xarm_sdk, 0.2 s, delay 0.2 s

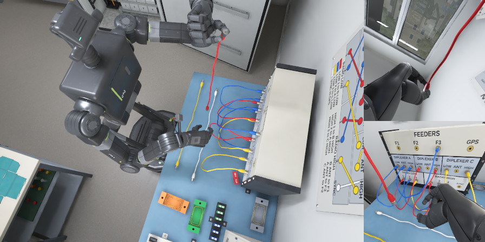R 428 -53 187, -1 64 -77, 100 1 0, 15, tips 15 26 124, 15 68 125, 6 44 74, -10 40 66, -22 39 60. L 458 38 696, 79 -45 42, 50 87 0, 2, tips 14 -35 124, 16 -59 125, 6 -45 64, -10 -43 57, -22 -42 52. Base. Camera 529 -346 1150, -21 29 -93, 95 29 -12
right.set_servo_cartesian([428.2, -52.5, 187.3, -179.8, -39.8, 90.2])
right.set_gripper_position(130)
right.move_thumb(15.3, 26.2, 124.5)
right.move_index(15.2, 67.9, 125.0)
right.move_middle(6.3, 43.7, 74.4)
right.move_ring(-10.1, 40.2, 65.8)
right.move_little(-21.6, 39.2, 59.6)
left.set_servo_cartesian([457.9, 38.3, 695.9, -0.4, 65.1, -30.3])
left.set_gripper_position(19)
left.move_thumb(13.9, -34.7, 123.9)
left.move_index(15.8, -59.1, 125.5)
left.move_middle(6.1, -44.7, 64.0)
left.move_ring(-9.7, -42.7, 57.3)
left.move_little(-22.0, -41.6, 51.9)
base.move(0.0, 0.0, 0.0)

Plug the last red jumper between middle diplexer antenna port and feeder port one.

right.set_servo_cartesian([425.6, -53.2, 199.3, -179.8, -39.7, 90.2])
right.set_gripper_position(134)
right.move_thumb(15.4, 25.7, 123.8)
right.move_index(15.1, 68.2, 125.0)
right.move_middle(6.2, 43.6, 74.4)
right.move_ring(-10.2, 40.2, 65.9)
right.move_little(-21.3, 39.2, 59.7)
left.set_servo_cartesian([453.1, 37.3, 704.6, -0.4, 65.1, -30.3])
left.set_gripper_position(0)
left.move_thumb(14.6, -41.6, 122.0)
left.move_index(16.7, -51.6, 123.4)
left.move_middle(6.0, -44.8, 64.2)
left.move_ring(-10.0, -43.3, 56.5)
left.move_little(-21.7, -41.5, 52.0)
